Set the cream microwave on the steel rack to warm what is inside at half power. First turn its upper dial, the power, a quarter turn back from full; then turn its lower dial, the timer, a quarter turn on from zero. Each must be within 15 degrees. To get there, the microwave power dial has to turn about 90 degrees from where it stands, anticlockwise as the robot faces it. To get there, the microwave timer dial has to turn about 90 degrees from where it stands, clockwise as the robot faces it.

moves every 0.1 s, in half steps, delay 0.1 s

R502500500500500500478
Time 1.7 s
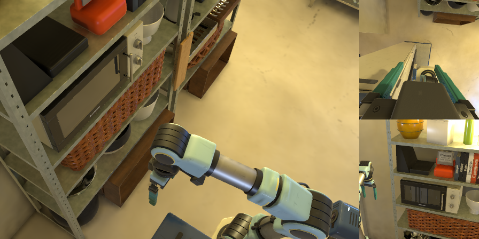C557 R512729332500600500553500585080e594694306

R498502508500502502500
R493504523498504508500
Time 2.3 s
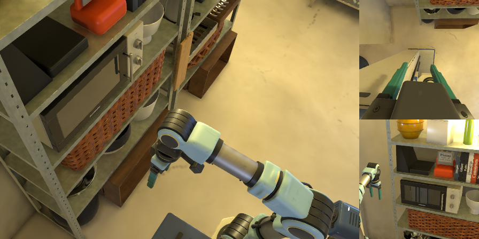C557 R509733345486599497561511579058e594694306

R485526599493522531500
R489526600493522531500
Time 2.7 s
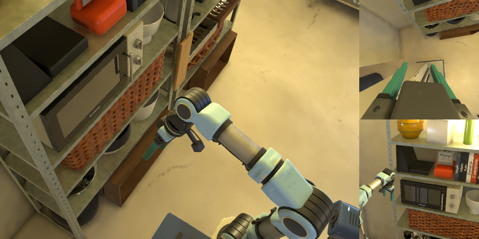C557 R506739367464593496568529567058e593694307

R494526601496522530500
R496526602494522529500
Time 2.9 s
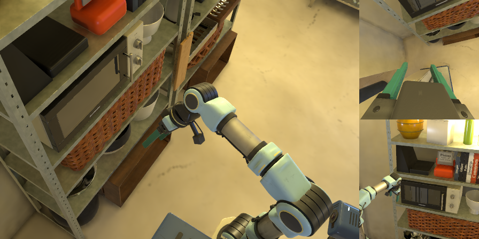C557 R505742378453588498570539560058e592694309

R499526600493522531500
R499526600495522532500
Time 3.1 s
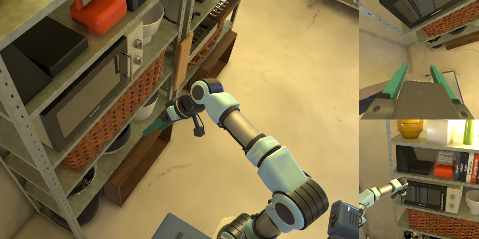C557 R505745389443583500570548553058e590693312

R498526602496522530500
R498526602494522529500
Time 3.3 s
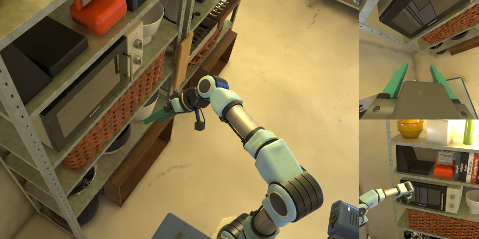C557 R505748400434575503568557546058e588693316

R501526600493524531500
R500524602493524531500
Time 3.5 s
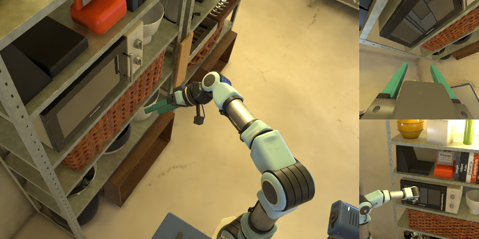C557 R505751411427568507564566539058e585693322

R500524602494522529500
R500524602494522529500
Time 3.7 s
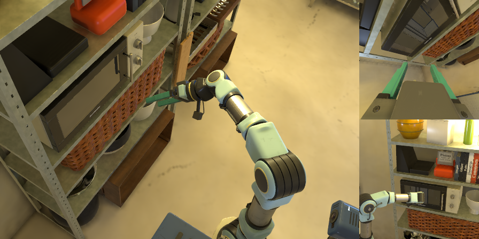C557 R505754422420559512560574532058e581694329

R502524603495522532500
R502524603495522532500
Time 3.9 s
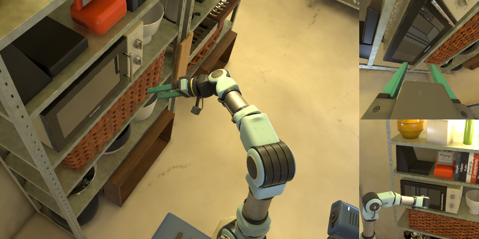C557 R505757434415551517553581525058e577695337

R500524602494524529500
R500522602494524529500
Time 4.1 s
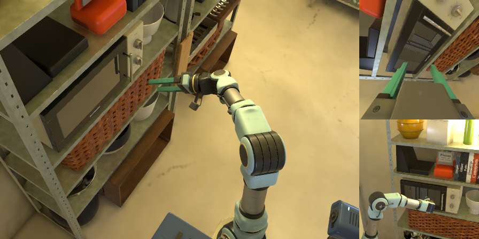C557 R505760445412541523546587520058e574697346

R498522602493522531500
R496522602495522532500
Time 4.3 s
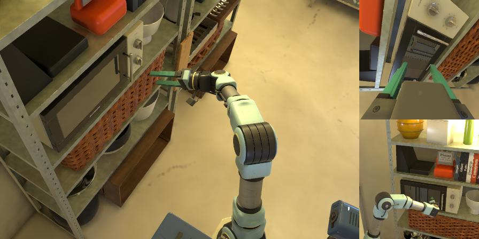C557 R505762457410532530537592514058e571701354

R492522603493524531500
R490520602493524531500
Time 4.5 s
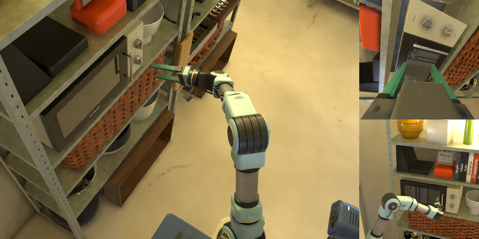C557 R505765468410522537527596509058e569705364

R480518600493522531500
R471514598493522531500
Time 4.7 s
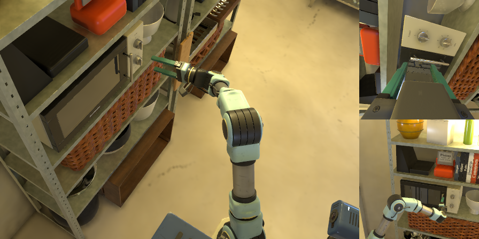C557 R504768479411513544517599504058e567711372

R467508577494520525500
R469502547498514518500
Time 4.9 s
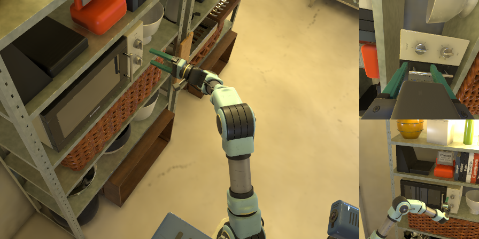C557 R500770490414505551506600501058e565717380

R479496520
R491496504499502504500
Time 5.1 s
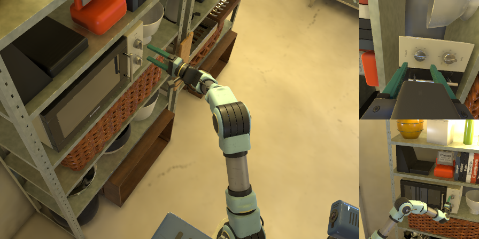C557 R498770494416501554501600500058e563720384

hold
hold
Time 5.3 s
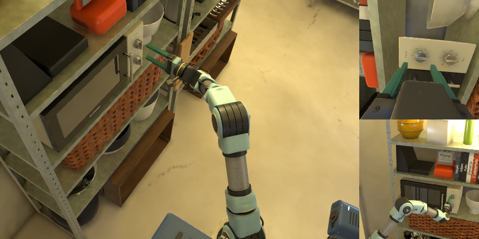C557 R497770495416500555500600500058e562721384

hold
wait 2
R498496498
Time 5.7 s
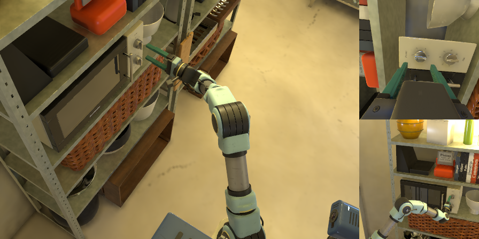C557 R497770494416500555500600500058e562721384

hold
R500496498
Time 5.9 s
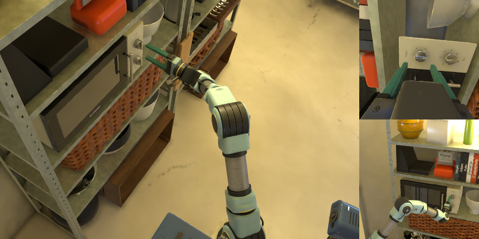C557 R497769494416500555500600500058e562721384

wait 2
R488500516
R476502534
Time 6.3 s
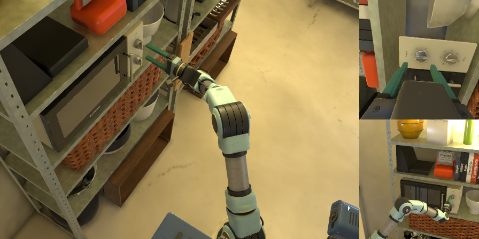C557 R497769494416500555500600500058e562721384

R465506539
R463502537
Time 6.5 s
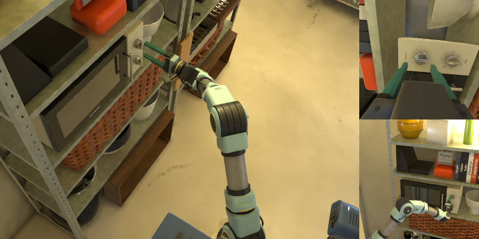C557 R494770498416500555500600500058e561724387

R468500526
R481498514500500500500
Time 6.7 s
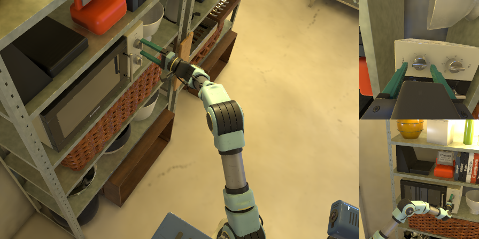C557 R490770502416500554500600500058e559727390

R492496507
hold
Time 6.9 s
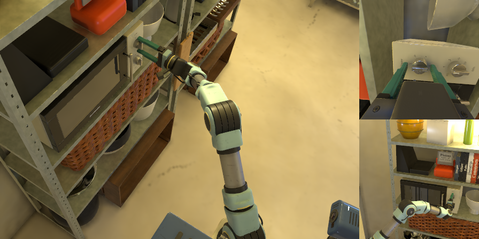C557 R488770504416500554500600500058e558729391

hold
R500498498500500500460
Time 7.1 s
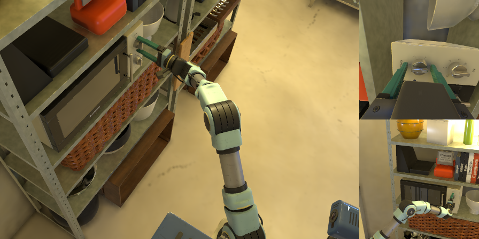C557 R487770505416500554500600500058e558729391

R500498498500500500460
R500498498500500500460
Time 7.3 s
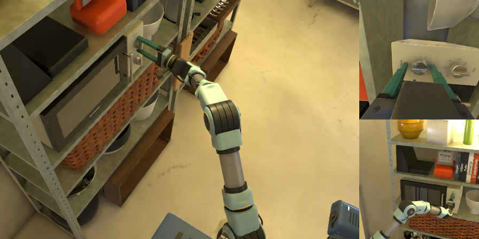C557 R487770505416500554500600500056e558729391

R502498498502500500460
R502496498502500500461e492502498
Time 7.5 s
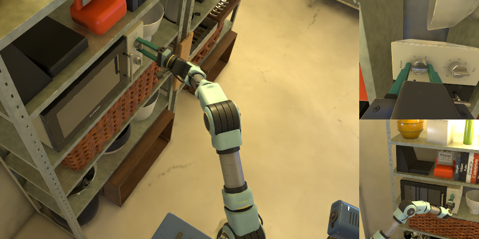C557 R487770505416500554500600499039e558729391

hold
R500496498502500498500
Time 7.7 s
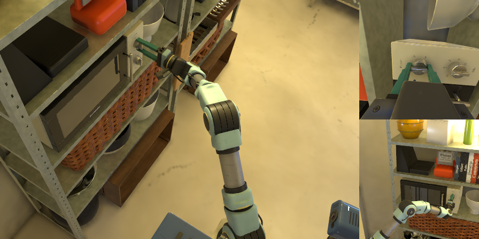C557 R487770505416500554500600500039e557729391

R502496498514500493500
R502496498528500484500
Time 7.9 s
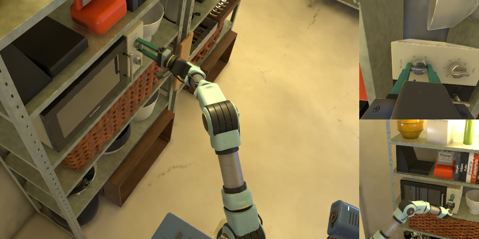C557 R487770505416500554501600501039e557730391

R502496498550500468500
R502498498569500456500
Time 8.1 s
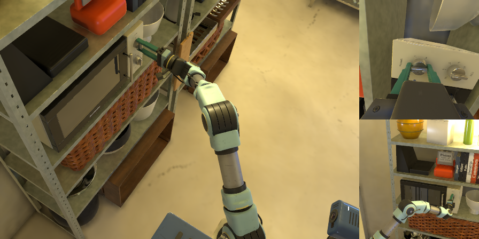C557 R487770505416500554507599511039e556730391

R502498498581500448500
R502498498586500445500
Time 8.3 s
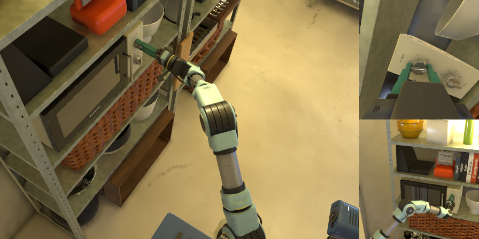C557 R487770505416500554522591535039e554730390

R502498498583502446500e469506491
R502498500579502450500
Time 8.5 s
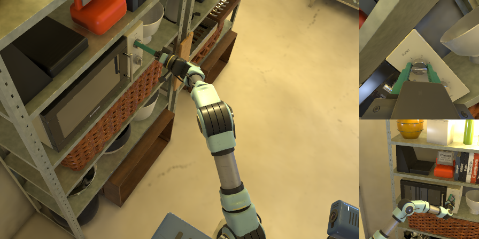C557 R487770504416500553539568562039e552731390

R502498500569502456500
R502500500557502465500
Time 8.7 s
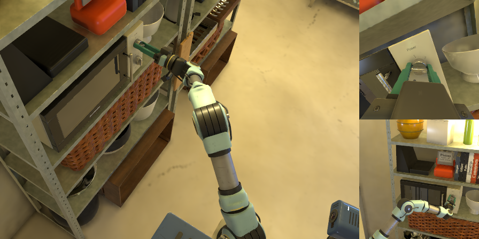C557 R487770504415500553549539578039e549732389

R502500500538504476500
R504500501524504485500
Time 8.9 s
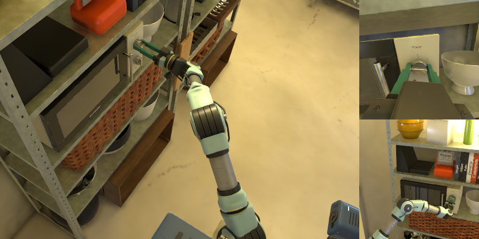C557 R487770504415500553553513584039e547732389

R502500500512502492500
hold
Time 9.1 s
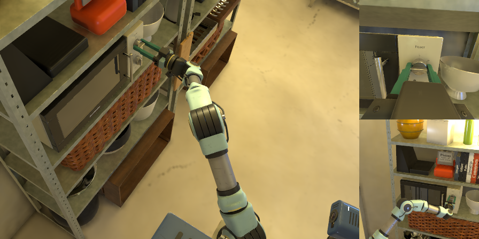C557 R487770504415500553553502585039e546733388

hold
hold
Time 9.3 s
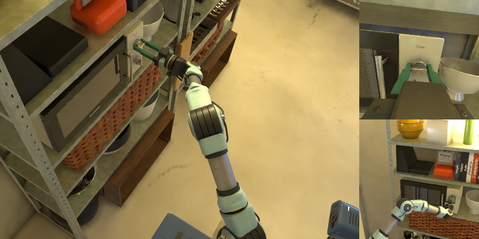C557 R487770504415500553553500585039e546733388

R502500500500502500519
hold
hold
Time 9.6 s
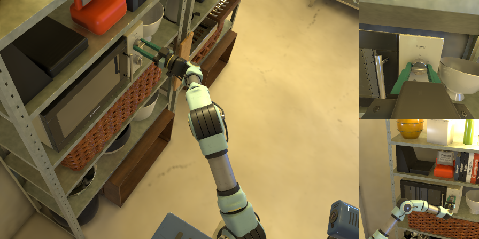C557 R487770504415500553553500585039e546733388

R500496498
hold
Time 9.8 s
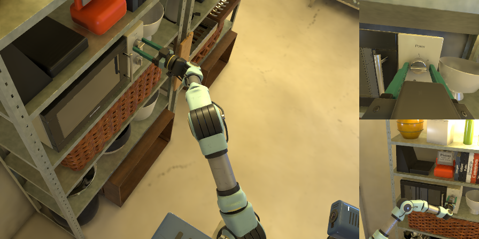C557 R487770505416500554554500584056e546733388

hold
R503506497
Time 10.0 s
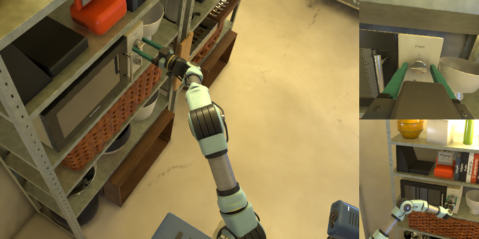C557 R487770505416500554554500584058e546733388

R508520493
R510546494
